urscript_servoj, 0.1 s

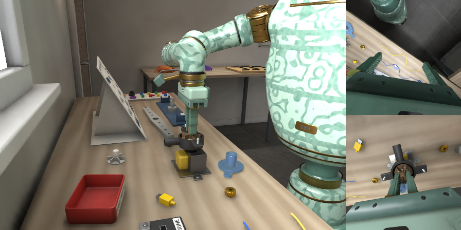R joints 69 43 -71 116 115 -122 -48, 411 -180 119, -1 0 -100, -38 -93 0, 17. L joints 97 63 -70 135 156 -133 124, 320 249 286, -1 0 -100, -1 100 0, 110. Torso joints 368. Base. Camera 847 327 366, -57 -77 -30, -81 59 0
servoj([1.2018, 0.7557, -1.2392, 2.0207, 2.0047, -2.1220, -0.8361]) # right
rq_move(216) # right
servoj([1.6993, 1.1019, -1.2134, 2.3590, 2.7228, -2.3153, 2.1592]) # left
rq_move(0) # left
set_torso([0.368])
set_base([0.000, 0.000, 0.0000])

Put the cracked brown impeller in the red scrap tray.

servoj([1.2684, 0.7610, -1.2492, 2.0336, 2.0807, -2.1495, -0.8009]) # right
rq_move(255) # right
servoj([1.6971, 1.1030, -1.2128, 2.3602, 2.7206, -2.3141, 2.1581]) # left
set_base([0.000, 0.000, 0.0004])
